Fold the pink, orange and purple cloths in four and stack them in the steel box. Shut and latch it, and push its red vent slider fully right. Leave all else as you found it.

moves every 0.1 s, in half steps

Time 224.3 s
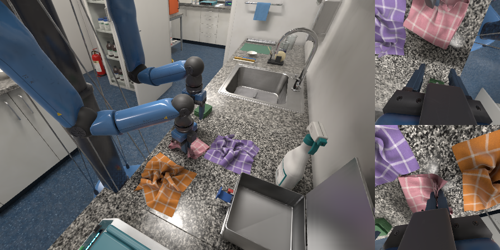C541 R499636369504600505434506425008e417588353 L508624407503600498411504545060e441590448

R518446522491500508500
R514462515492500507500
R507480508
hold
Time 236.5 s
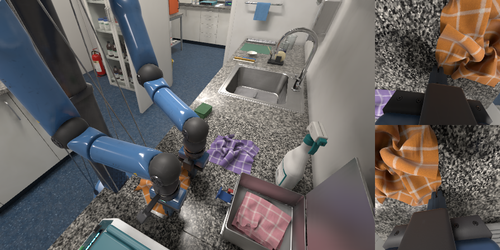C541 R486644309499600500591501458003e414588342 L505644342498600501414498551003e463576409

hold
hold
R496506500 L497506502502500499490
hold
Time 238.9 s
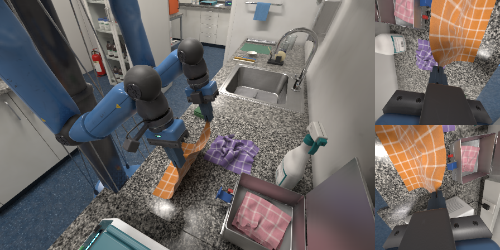C541 R496595322533593483583463458003e414589346 L520595370533593483417536543002e457585427

R522426545489500477500 L524426558488498475500
R519426545489498477500 L524426558488498475500
R520426542489498477500 L524426553489498477500
R520430539491500480500 L524430549491500480500
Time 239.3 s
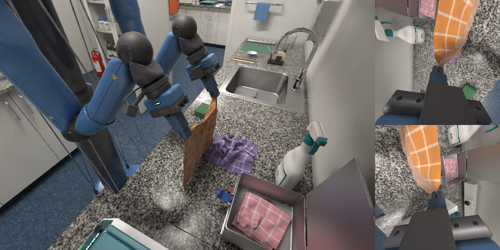C541 R500578332549584476575445462003e417588349 L525578382549584475425555537002e455587433

R524446525492500486500 L526446533494500485500
R525464511495500491500 L525464515495500491500
R519484501 L520484502
R508502498501500502500 L510502497501498502500
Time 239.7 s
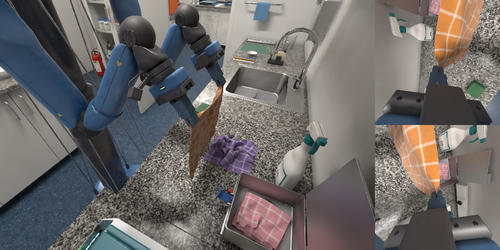C541 R505572334553580473572441464003e422587350 L530572386553580473428559536002e458586433

R486524504503500505500 L486522504503498505500
R465540516504498507500 L465540516504500507500
R450546525505498509500 L450546525504500507500
R441548530505500509500 L441548530505500509500
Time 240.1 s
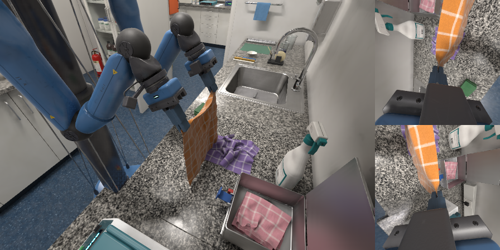C541 R497581338548584476575446462003e415589350 L522581389549584476425554537002e452588437

R437548532503500510500 L437548532506500510500
R436548533504500511500 L435548531504500511500
R435552531507500512500 L435554531505500513500
R436558530509500516500 L437558532507500517500
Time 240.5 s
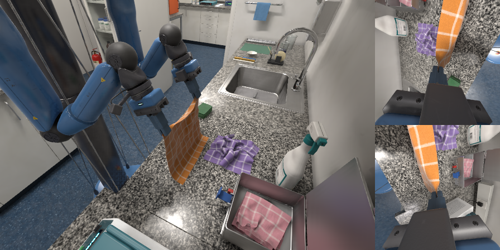C541 R482592345541589480580455460003e399590350 L508592396541589480420545539002e439590448

R436562530508500518500 L436560530509500520500
R437564532509500520500 L436564530509502520500
R437564532511500523500 L437566532510500522500
R437564532512500525500 L437564532512500525500
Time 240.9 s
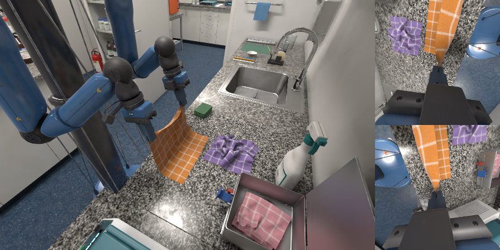C541 R468606352526596487586471457003e386590349 L494607403526596487414529542002e429590457

R437566532512500525500 L437564532512500525500
R436564530512500525500 L437564532512500525500
R436564530512500521500 L436564530510500522500
R436562530510500517500 L436562530508500518500
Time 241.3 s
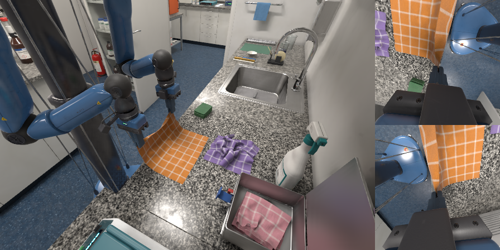C541 R455621359509599495589490455003e376588346 L480621410509599495411510544002e421588465

R437558532509500516500 L435558531509500516500
R443550529509500516500 L441550530508500514500
R466532517 L468532516503500510500
R498510501502500503500 L500512500
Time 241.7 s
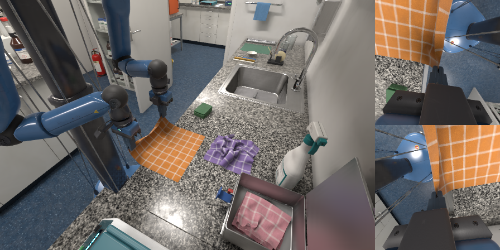C541 R445630364501600500589499455003e369586343 L471630415501600500410501544002e416585472

R534488483 L536488482501500502500
R563472468 L562472471
R574476464499500498500 L574474464500500500500
R576488463 L576488463499500498500
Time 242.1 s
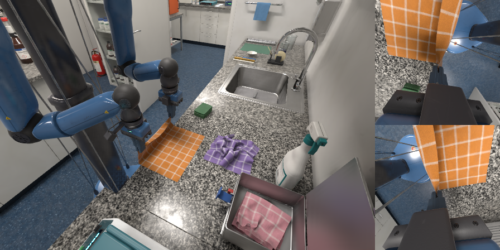C541 R458626357501600500589499455003e379589348 L484626408500600499410501544002e424589461

R576504463 L574504464
R572514465499500503500 L570514466500500500500
R557516471 L559516470
R542512480500500500500 L542512478
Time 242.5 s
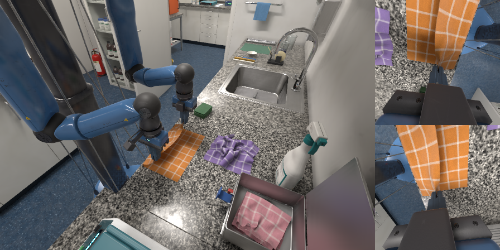C541 R472629350499600500589501455003e394590350 L498629401500600500410500544002e436590450

R522506490 L522506490
hold
hold
hold
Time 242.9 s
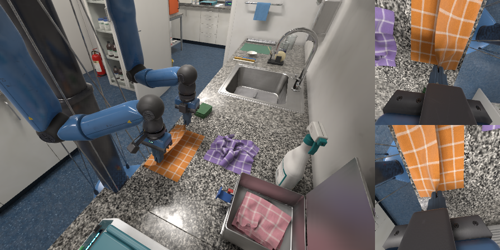C541 R474629349500600500589500455003e397590350 L500629401501600499410501544002e438590449

hold
L502500499501500502500
hold
R514508492 L514508492
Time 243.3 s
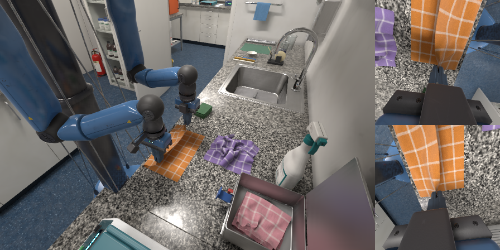C541 R474629349500600500589500455003e397590350 L500629400500600500410500544002e439590448

R538522478 L538522478
R555534468 L556534470
R562538467 L563538466
R553536472 L555536471
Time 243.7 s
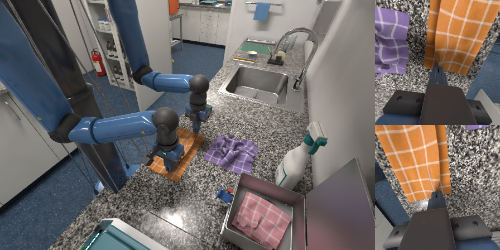C541 R486637342500600500589500455003e406590349 L512637394499600500410499544002e447589442

R537534481 L537534481
R521528488499500498514 L520528491499500498514
R509514495 L509516495
R505504497499500498519 L507506496499500498519
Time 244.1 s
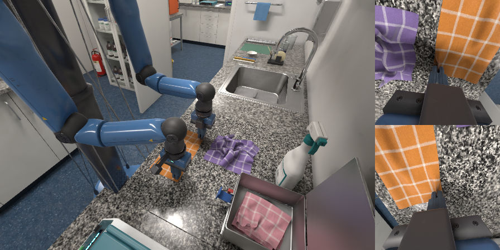C541 R490642340500600500590500455003e411589349 L516642391500600500410500544011e452588439

R507502496 L509500495
R513500495500500500521 L512498493500500500506
R520500491 L518500492
R523492489500500500507 L520492491500500500507
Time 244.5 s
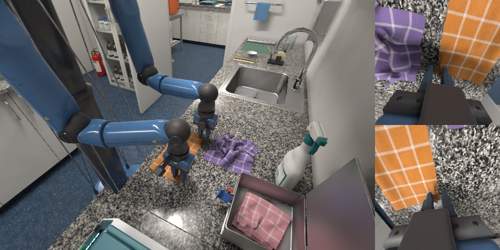C541 R494642338500600500590500455030e414589348 L520642390500600500410500544030e454588437

R522478490 L522478490
R510466494500516500510 L511468496500486500510
R491462501500540500500 L493462504500462500500
R475466508500564500509 L476464514500436500508
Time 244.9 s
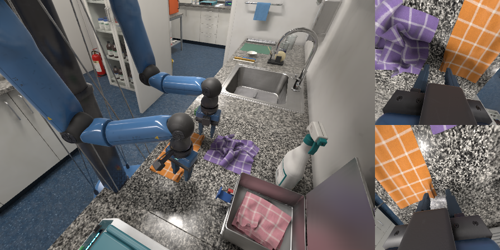C541 R495635337500600500578500438047e416588348 L521635390500600499403500526047e457587436

R461472513500584500500 L465472520500414500500
R455478514500596500508 L460478523500404500509
R455482514500600500500 L460480523501402502500
R458482515500600500508 L461482525501400502508
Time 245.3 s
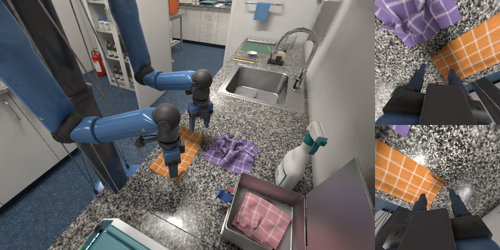C541 R485630341500600499517499401064e409590349 L512630395500600500411500455064e450589440

R458480515501600502500 L463482524500400500500
R463484512501588502504 L465484520500412500504
R471488510500568500500 L472488516501432502500
R482492506500542500500 L484492509501456502500
